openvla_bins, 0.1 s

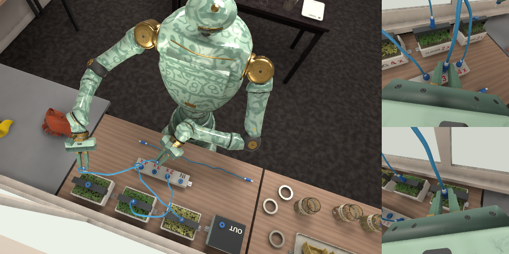R -456 169 1009, 1 98 20, -98 5 -19, 14. L -149 161 1101, -63 72 28, -63 -69 36, 14. Base. Camera 1226, 7 -43 -90

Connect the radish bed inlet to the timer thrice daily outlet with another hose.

127 140 132 121 134 129 0 124 135 137 126 119 128 0 128 128 128
